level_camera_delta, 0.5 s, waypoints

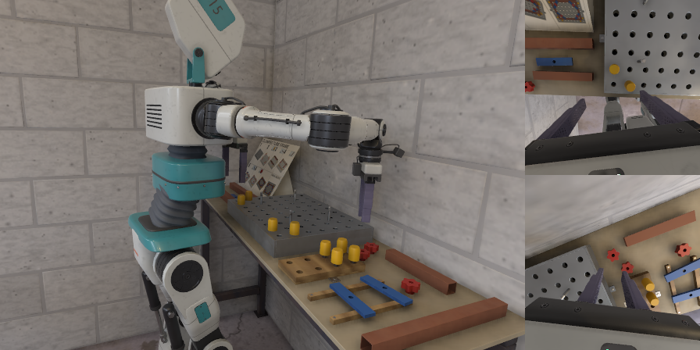R 318 305 967, 0 100 0, -12 0 -99, 43. L -107 268 1310, -1 100 0, 54 0 -84, 128. Base. Camera 424, 1 19 98, 100 -3 0

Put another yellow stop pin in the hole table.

R380526418 L457499671 B500500500
